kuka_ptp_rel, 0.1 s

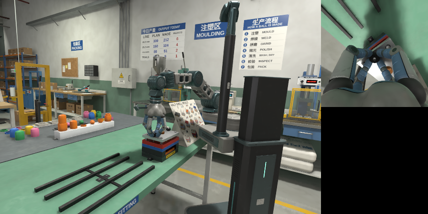R joints -29 -88 51 52 2 77 157, -28 539 937, 1 0 -100, 75 -66 0, 24, tips 0 -21 156, 21 0 157, 0 22 157, -22 0 157. Torso joints 580. Base. Camera -894 745 1207, 95 -26 -15, -26 -97 5

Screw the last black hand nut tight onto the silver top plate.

PTP_REL {A1 0.31, A2 -0.36, A3 -0.44, A4 0.90, A5 0.50, A6 -0.89, A7 -12.62}
GRIP(31.2)
SET_thumb({thumb_x 0.0, thumb_y -2.7, thumb_z 0.2})
SET_index({index_x 2.8, index_y 0.0, index_z 0.2})
SET_middle({middle_x 0.0, middle_y 2.0, middle_z 0.2})
SET_ring({ring_x -2.9, ring_y 0.0, ring_z 0.2})
